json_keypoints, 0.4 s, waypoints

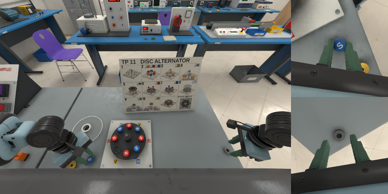R 294 -379 48, 0 0 -100, 92 -38 0, 42. L 258 240 25, -21 -27 -94, -79 61 0, 23. Base. Head 0 50. Camera 187 0 517, 64 0 -77, 0 -100 0
{"right": {"points": [294.6, -379.1, 167.7, 265.5, -367.1, 47.8, 323.2, -390.9, 47.7]}, "left": {"points": [283.5, 272.2, 137.8, 241.1, 252.9, 25.1, 275.4, 226.4, 25.1]}, "base": [0.0, 0.0, 0.000], "head": [0.000, 0.871]}

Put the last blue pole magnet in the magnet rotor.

{"right": {"points": [294.4, -379.2, 167.8, 265.5, -367.2, 47.8, 323.1, -391.0, 47.8]}, "left": {"points": [300.8, 216.3, 191.6, 262.2, 194.2, 78.8, 289.4, 173.2, 78.9]}, "base": [0.1, 0.0, 0.000]}
